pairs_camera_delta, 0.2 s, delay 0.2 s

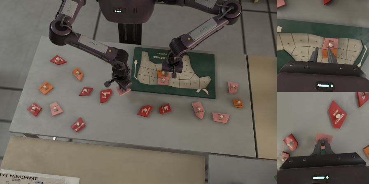R -89 -20 1421, -1 45 89, -68 -66 32, 12. L 183 -97 1467, -1 44 90, -99 -10 4, 30. Base. Camera 1345, 1 -44 -90

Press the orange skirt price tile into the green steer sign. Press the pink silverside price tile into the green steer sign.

R: position x=+71 y=-77 z=+46 rotation rx=+0.0 ry=+10.7 rz=+21.7 grip=-12 | L: position x=+58 y=+66 z=-42 rotation rx=+0.1 ry=+0.1 rz=+0.0 | base forward=+0 left=+0 turn_left=+0.0
